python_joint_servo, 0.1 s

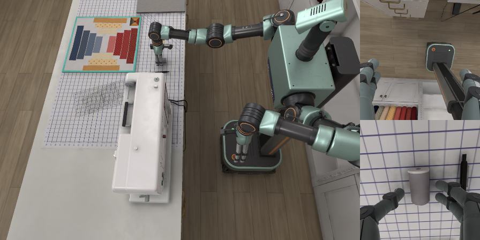R joints 64 6 32 3 -97 -95, 688 -300 949, -1 1 -100, 0 100 1, 50, tips 0 -34 145, 12 33 147, -12 33 147. L joints 18 140 131 -39 76 -65, 314 326 1247, 0 0 -100, 0 -100 0, 126, tips 0 75 145, 12 -74 147, -12 -74 147. Torso joints 741. Camera 502 636 2171, 4 -40 -92, -100 -3 -4
right.servo_j([1.124, 0.106, 0.555, 0.051, -1.685, -1.660])
right.gripper.move(0.050)
right.move_thumb(0.000, -0.034, 0.145)
right.move_index(0.012, 0.033, 0.147)
right.move_middle(-0.012, 0.033, 0.147)
left.servo_j([0.323, 2.448, 2.279, -0.673, 1.334, -1.129])
left.gripper.move(0.126)
left.move_thumb(0.000, 0.075, 0.145)
left.move_index(0.012, -0.074, 0.147)
left.move_middle(-0.012, -0.074, 0.147)
torso.move(0.741)

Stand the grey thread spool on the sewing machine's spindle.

right.servo_j([1.122, 0.104, 0.540, 0.051, -1.666, -1.660])
right.gripper.move(0.051)
right.move_thumb(0.000, -0.035, 0.146)
